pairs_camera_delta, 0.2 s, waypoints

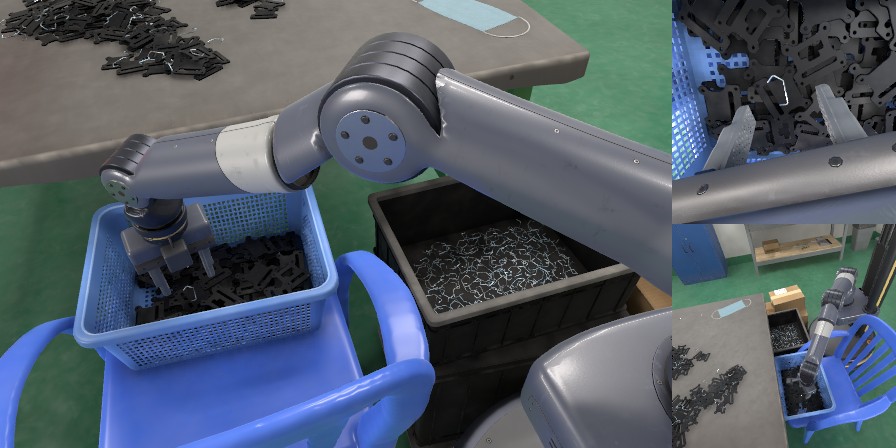R -226 80 784, 3 64 77, 88 -38 28, 59. Camera 1117, -6 -71 -70

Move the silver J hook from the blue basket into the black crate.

position x=+1 y=+12 z=+16 rotation rx=-0.5 ry=-1.6 rz=-1.2 grip=-40
